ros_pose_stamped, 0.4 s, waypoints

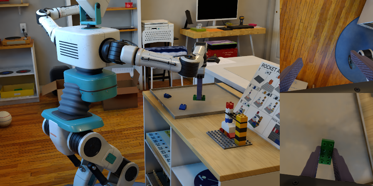R 486 -354 61, 0 0 -100, -81 -58 0, 31. L 383 503 238, 0 0 -100, 0 -100 0, 128. Base. Camera -853 -1387 640, 63 71 -32, 74 -67 -3
right_pose: {position: {x: 0.4857, y: -0.3543, z: 0.0606}, orientation: {x: -0.889, y: 0.459, z: -0.001, w: 0.000}}
right_gripper: {position: 0.0306}
left_pose: {position: {x: 0.3829, y: 0.5033, z: 0.2382}, orientation: {x: 1.000, y: 0.002, z: 0.000, w: 0.000}}
left_gripper: {position: 0.1280}
base: {forward: 0.0000, left: 0.0000, turn_left: 0.000}

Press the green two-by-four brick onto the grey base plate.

right_pose: {position: {x: 0.4105, y: -0.4105, z: 0.0849}, orientation: {x: -0.837, y: 0.547, z: 0.002, w: 0.001}}
right_gripper: {position: 0.0000}
left_pose: {position: {x: 0.3827, y: 0.5033, z: 0.2383}, orientation: {x: 1.000, y: 0.002, z: 0.000, w: 0.000}}
